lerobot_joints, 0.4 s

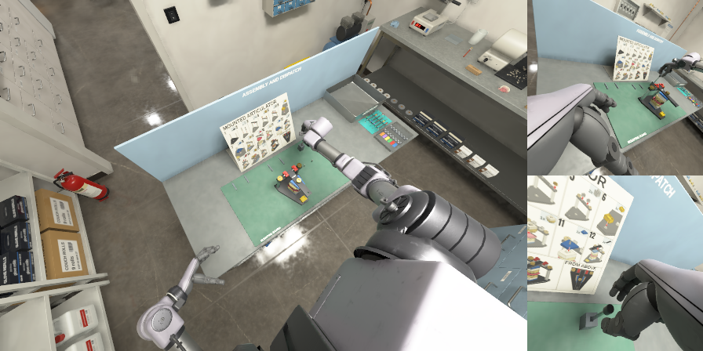R joints 2 39 66 15 -44 43, 433 -651 150, 0 0 -100, 71 -70 0, 37, tips 15 21 125, 23 72 125, 5 73 125, -11 40 66, -27 37 59. L joints -14 6 120 60 -90 8, 298 93 244, -50 -67 -55, -86 47 21, 96, tips 15 12 123, 26 -105 124, 5 -106 125, -16 -106 122, -40 -102 103. Torso joints 752. Base. Head -48 66. Camera 200 -44 962, 27 -30 -91, -74 -67 0
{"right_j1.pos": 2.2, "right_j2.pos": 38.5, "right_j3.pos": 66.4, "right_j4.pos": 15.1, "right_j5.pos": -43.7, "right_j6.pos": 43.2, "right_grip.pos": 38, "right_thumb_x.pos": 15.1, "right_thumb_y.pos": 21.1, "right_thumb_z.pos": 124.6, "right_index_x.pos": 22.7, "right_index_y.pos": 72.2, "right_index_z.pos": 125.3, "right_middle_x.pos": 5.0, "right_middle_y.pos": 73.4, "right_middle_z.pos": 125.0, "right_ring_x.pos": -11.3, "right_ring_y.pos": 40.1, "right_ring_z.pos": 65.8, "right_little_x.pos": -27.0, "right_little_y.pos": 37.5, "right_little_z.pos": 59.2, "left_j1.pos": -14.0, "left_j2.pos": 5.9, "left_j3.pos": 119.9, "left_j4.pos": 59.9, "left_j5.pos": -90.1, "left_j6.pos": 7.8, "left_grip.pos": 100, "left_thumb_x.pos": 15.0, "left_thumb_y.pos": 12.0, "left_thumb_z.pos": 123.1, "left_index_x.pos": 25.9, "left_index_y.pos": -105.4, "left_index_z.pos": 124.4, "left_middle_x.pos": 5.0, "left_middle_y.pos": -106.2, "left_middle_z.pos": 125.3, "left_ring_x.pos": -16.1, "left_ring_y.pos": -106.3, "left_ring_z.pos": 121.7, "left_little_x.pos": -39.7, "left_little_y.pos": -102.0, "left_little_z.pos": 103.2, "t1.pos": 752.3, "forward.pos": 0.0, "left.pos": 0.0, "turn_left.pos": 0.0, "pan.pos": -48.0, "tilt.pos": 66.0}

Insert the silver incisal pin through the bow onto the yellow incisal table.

{"right_j1.pos": 3.8, "right_j2.pos": 36.9, "right_j3.pos": 62.7, "right_j4.pos": 13.9, "right_j5.pos": -41.3, "right_j6.pos": 42.1, "right_grip.pos": 22, "right_thumb_x.pos": 15.2, "right_thumb_y.pos": 29.8, "right_thumb_z.pos": 124.6, "right_index_x.pos": 22.5, "right_index_y.pos": 64.0, "right_index_z.pos": 125.3, "right_middle_x.pos": 5.0, "right_middle_y.pos": 66.0, "right_middle_z.pos": 125.1, "right_ring_x.pos": -11.6, "right_ring_y.pos": 40.9, "right_ring_z.pos": 65.1, "right_little_x.pos": -27.2, "right_little_y.pos": 37.8, "right_little_z.pos": 59.0, "left_j1.pos": -14.0, "left_j2.pos": 5.9, "left_j3.pos": 119.9, "left_j4.pos": 60.0, "left_j5.pos": -90.1, "left_j6.pos": 7.8, "left_grip.pos": 100, "left_thumb_x.pos": 15.0, "left_thumb_y.pos": 11.9, "left_thumb_z.pos": 123.1, "left_index_x.pos": 25.9, "left_index_y.pos": -105.4, "left_index_z.pos": 124.4, "left_middle_x.pos": 5.0, "left_middle_y.pos": -106.2, "left_middle_z.pos": 125.3, "left_ring_x.pos": -16.1, "left_ring_y.pos": -106.3, "left_ring_z.pos": 121.7, "left_little_x.pos": -39.7, "left_little_y.pos": -102.0, "left_little_z.pos": 103.2, "t1.pos": 752.3, "forward.pos": 0.1, "left.pos": -0.2, "turn_left.pos": 0.0, "pan.pos": -48.0, "tilt.pos": 66.0}
